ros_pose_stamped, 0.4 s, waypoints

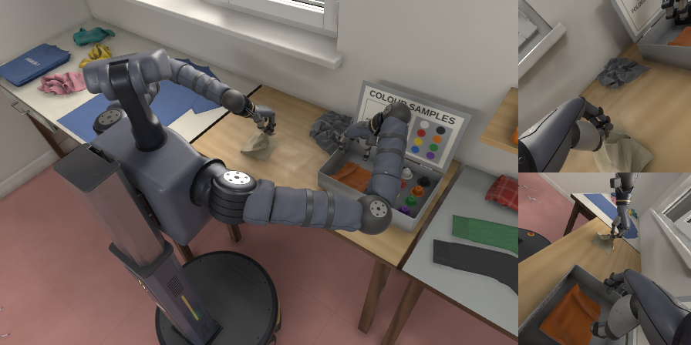R 533 -311 129, 0 0 -100, 5 100 0, 59, tips 15 10 125, 24 84 126, 6 84 125, -10 40 66, -21 39 59. L 495 23 95, 0 0 -100, -97 25 0, 0, tips 16 -50 120, 24 -54 125, 5 -47 121, -10 -43 56, -22 -42 51. Base. Camera -259 -649 1006, 47 47 -75, 61 -79 -11
right_pose: {position: {x: 0.5330, y: -0.3113, z: 0.1286}, orientation: {x: -0.023, y: -1.000, z: 0.001, w: 0.000}}
right_gripper: {position: 0.0588}
right_thumb: {thumb_x: 0.0146, thumb_y: 0.0100, thumb_z: 0.1247}
right_index: {index_x: 0.0239, index_y: 0.0839, index_z: 0.1256}
right_middle: {middle_x: 0.0061, middle_y: 0.0839, middle_z: 0.1255}
right_ring: {ring_x: -0.0102, ring_y: 0.0400, ring_z: 0.0658}
right_little: {little_x: -0.0212, little_y: 0.0390, little_z: 0.0594}
left_pose: {position: {x: 0.4949, y: 0.0233, z: 0.0949}, orientation: {x: 0.610, y: -0.792, z: 0.001, w: 0.002}}
left_gripper: {position: 0.0000}
left_thumb: {thumb_x: 0.0156, thumb_y: -0.0505, thumb_z: 0.1200}
left_index: {index_x: 0.0243, index_y: -0.0538, index_z: 0.1246}
left_middle: {middle_x: 0.0049, middle_y: -0.0474, middle_z: 0.1208}
left_ring: {ring_x: -0.0098, ring_y: -0.0428, ring_z: 0.0561}
left_little: {little_x: -0.0220, little_y: -0.0418, little_z: 0.0509}
base: {forward: 0.0000, left: 0.0000, turn_left: 0.000}

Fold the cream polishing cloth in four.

right_pose: {position: {x: 0.5330, y: -0.3113, z: 0.1284}, orientation: {x: -0.023, y: -1.000, z: 0.002, w: 0.000}}
right_gripper: {position: 0.0590}
right_thumb: {thumb_x: 0.0146, thumb_y: 0.0103, thumb_z: 0.1247}
right_index: {index_x: 0.0239, index_y: 0.0832, index_z: 0.1256}
right_middle: {middle_x: 0.0061, middle_y: 0.0837, middle_z: 0.1255}
right_ring: {ring_x: -0.0103, ring_y: 0.0401, ring_z: 0.0657}
right_little: {little_x: -0.0208, little_y: 0.0389, little_z: 0.0595}
left_pose: {position: {x: 0.4964, y: 0.0489, z: 0.1149}, orientation: {x: 0.554, y: -0.832, z: 0.001, w: 0.002}}
left_thumb: {thumb_x: 0.0186, thumb_y: -0.0652, thumb_z: 0.1120}
left_index: {index_x: 0.0211, index_y: -0.0422, index_z: 0.1197}
left_middle: {middle_x: 0.0049, middle_y: -0.0437, middle_z: 0.1188}
left_ring: {ring_x: -0.0102, ring_y: -0.0423, ring_z: 0.0561}
left_little: {little_x: -0.0215, little_y: -0.0415, little_z: 0.0515}
base: {forward: 0.0000, left: 0.0000, turn_left: -0.001}
